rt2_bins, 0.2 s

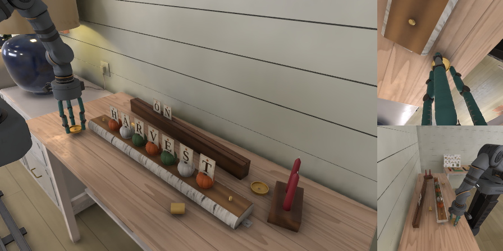R 397 287 31, -1 0 -100, -27 -96 0, 53. Base. Camera 21 -674 570, 66 58 -49, 67 -74 3

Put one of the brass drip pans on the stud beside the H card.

0 138 122 152 128 128 128 157 128 128 128
